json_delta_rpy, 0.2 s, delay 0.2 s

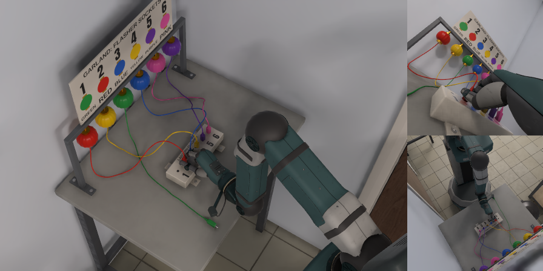R 631 -32 41, 79 -1 -61, 60 -14 79, 0, tips 44 51 116, 21 53 122, 6 34 76. Camera -24 614 1501, 39 -42 -82, -72 -69 1

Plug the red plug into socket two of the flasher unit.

{"arm": {"position": {"x": 0.2, "y": -0.3, "z": -0.2}, "thumb": {"thumb_x": 1.5, "thumb_y": -1.8, "thumb_z": 0.8}}}
